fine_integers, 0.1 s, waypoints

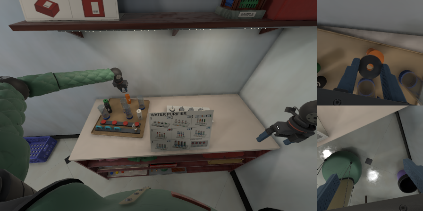R 438 -500 315, 0 0 -100, 0 -100 0, 110. L 875 409 172, 26 1 -97, 5 -100 0, 36. Base. Head 7 47. Camera 140 8 819, 67 8 -74, 12 -99 0
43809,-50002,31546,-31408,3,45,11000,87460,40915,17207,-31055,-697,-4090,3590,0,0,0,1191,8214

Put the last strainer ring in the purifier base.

43794,-50005,31582,-31415,2,16,11000,86620,35374,18278,-31092,-693,-4094,2589,2,-2,-7,1220,8125
